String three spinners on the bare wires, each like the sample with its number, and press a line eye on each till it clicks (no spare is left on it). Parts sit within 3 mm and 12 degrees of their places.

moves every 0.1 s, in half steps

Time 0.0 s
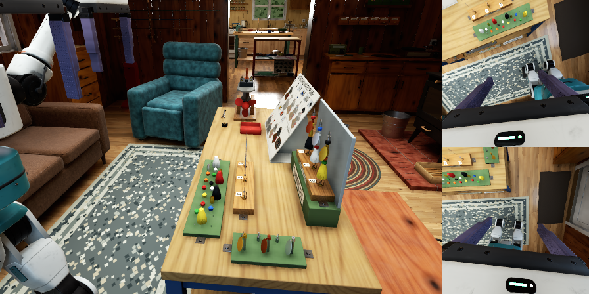C526 R434532348500600500471500404128e371485312 L430532440500600500471500404128e383490492

hold
B504500500
B515500500
B529500500
B542500500
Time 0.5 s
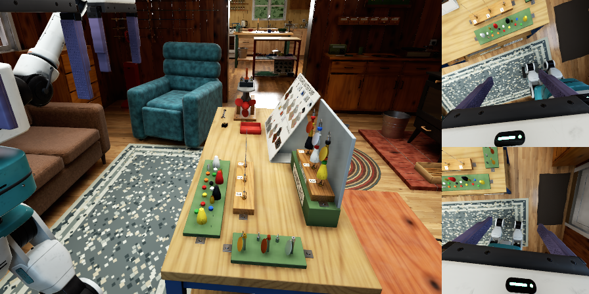C526 R442532346501600500471500404128e377485310 L438532437500600500471500404128e388490490

B552500500
B558500500
B559500500
B556500499
B550500499
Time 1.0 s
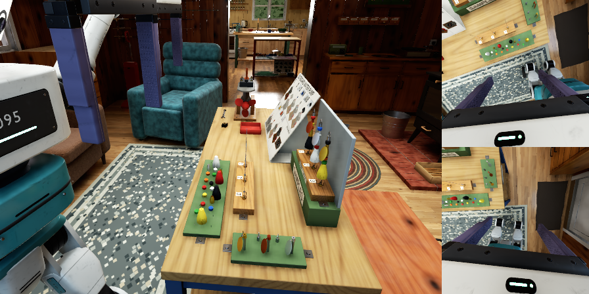C526 R472532336500600500471500404128e406485302 L469532428500600500471500404128e418490481

B541500500
B529500500
B514500500
hold
hold
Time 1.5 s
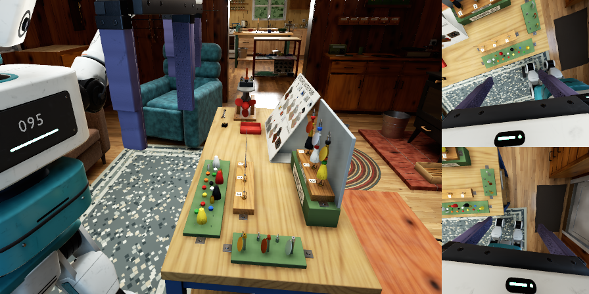C526 R482532333500600500471500404128e419485298 L479532425500600500471500404128e431490477

hold
hold
hold
hold
hold
L501500503
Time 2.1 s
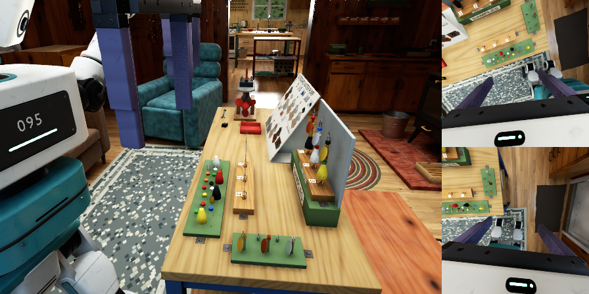C526 R482532333500600500471500404128e419485298 L479532425500600500471500404128e431490478

L502502507500496500500
L503504518498492499500
L505506531497486497500
L507510542497480497500e479516525
L506516552496476499500e476520528
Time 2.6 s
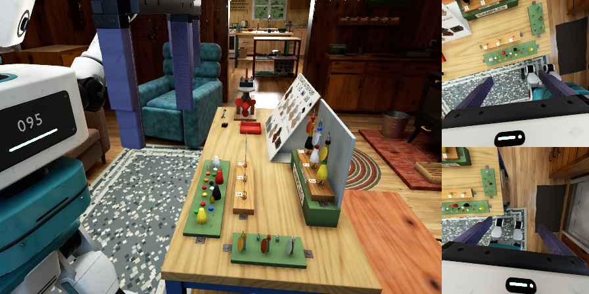C526 R482532333500600500471500404128e419485298 L480533432501600498482498402128e428493482

L506520559496474499500e476530536
L507528565494470498500e476538541
L506538567494468500500e475546545
L504546566491466501500e480552544
L502556559491468503500e482560543
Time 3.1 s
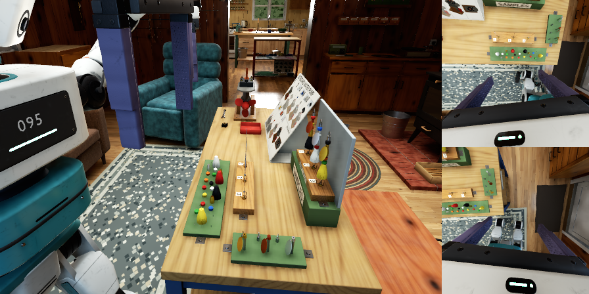C526 R482532333500600500471500404128e419485298 L482542449503600491511491401128e422505494

L503566551492470506500e489566541
L504576541491470508500
L504580528491474510500
L505584512493480510500e514574523
L508586496494484511500e526576517
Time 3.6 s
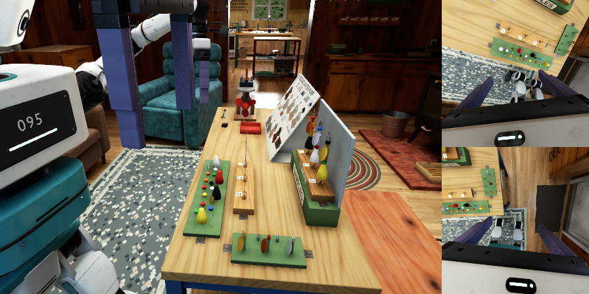C526 R482532334500600500471500404128e419485298 L483563459499598482537484408128e422525504

L509584480496488511500e537574510
L511578466499492510500e543568503
L512572456502496507500e551564497
L513564447504500506500e556558489
L513554441506502502500e558548483
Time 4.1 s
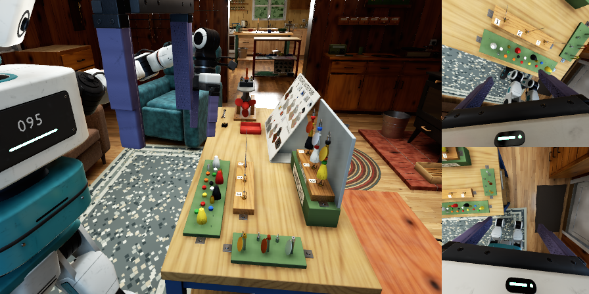C526 R482532333500600500471500404128e419485298 L486584449492598481544487411128e434544503

Re501500498 L511546440506504500500e555536478
L512538443509506499500e555524478
Re501500498 L513528445509508497500e555512473
L510524449510508495500e550504474
L508518456511506493500e544500474
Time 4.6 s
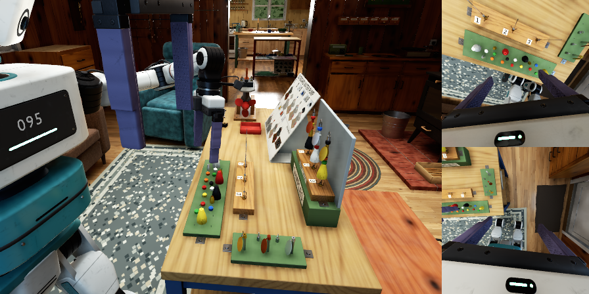C526 R482532333500600500471500404128e419485298 L489594433493599491538494408128e450550496

L508514463509506492500e537496476
L506510468509506492500e533496477
L505506477508504494500e527494481
L504504482506504496500
L502502488503502497500
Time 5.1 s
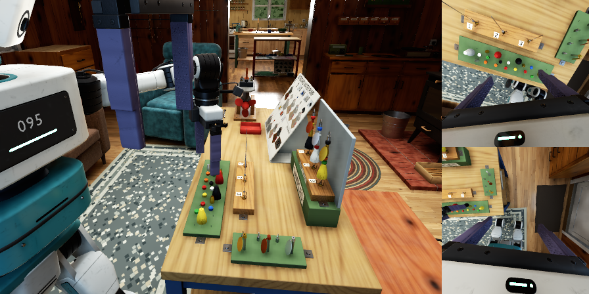C526 R482532333500600500471500404128e419486298 L490597425499600499534500406128e459549490

L502502494
L501500498501500498500
L500500500
hold
hold
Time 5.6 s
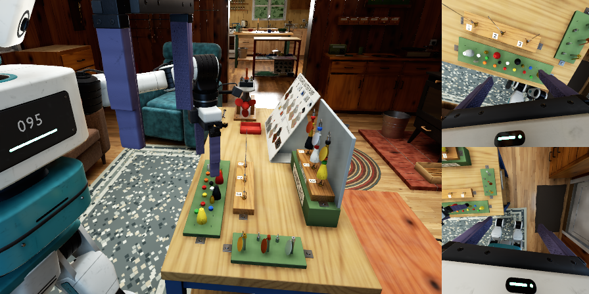C526 R482532333500600500471500404128e419486298 L491597424500600500534500406128e459549490

R488500490 L504508499500500500460
R474500477 L509518499500500500460
R458500461 L509524497500502500460
R442500450 L511526497
R434498443e448502427 L515534499500500500500
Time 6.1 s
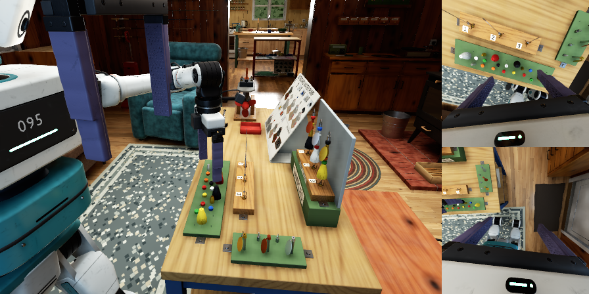C526 R473532326501600500471500404128e411484287 L493602424500600500533500406111e460551489

R433498441 L519540500498500499460
R435500441 L519536500498500499460
R437500446 L515528499500500500462
R452500459 L511524497
R469500473e471504480 L509520499
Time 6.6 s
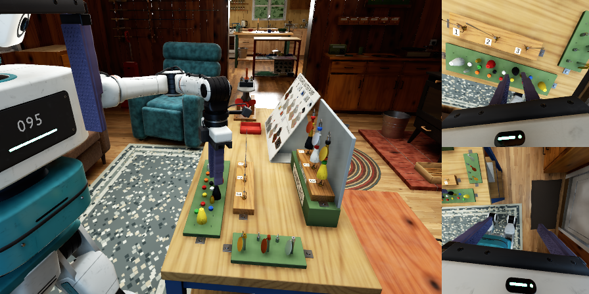C526 R456532311501600501471501404128e397487270 L497611423499600500533500406033e460553488

R485500487 L506510502
R495500496 L502502501
hold
hold
L500514500
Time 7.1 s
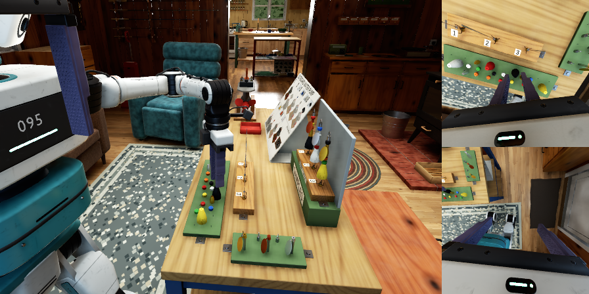C526 R454532309500600500471500404128e394487269 L498612424500600500533500406033e461554488

L500532500
L499542502
L500544500
L500536500e497500503
L500524500e497500503
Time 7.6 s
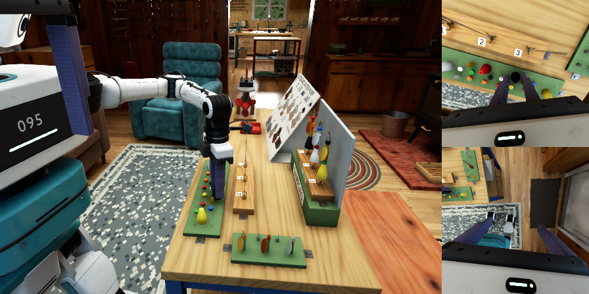C526 R454532310500600500471500404128e395487270 L498623424499600500533500406033e460556488

Le497502503
hold
L500500500
L500500500500500500467
hold
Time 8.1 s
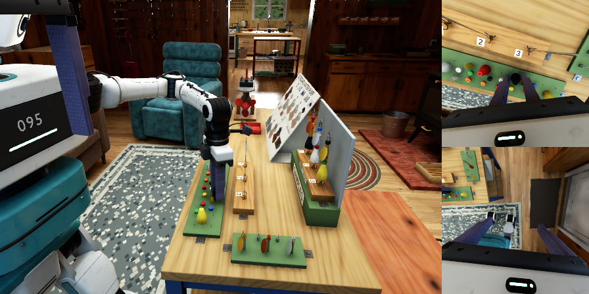C526 R454532310500600500471500404128e395487269 L498624424500600500533500406031e460556489

hold
hold
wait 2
L503480505
L508458513
L522442536500502500500
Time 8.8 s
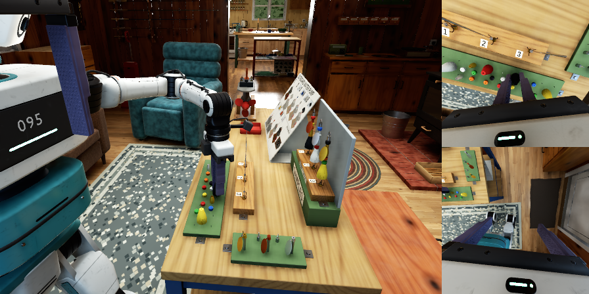C526 R454532309500600500471500404128e395487269 L499619425500600500533500406023e459555489

L532434557500506500500
L536424564500508500500
L535418562502508501500
L531414554502508501500
L530410550502508501500
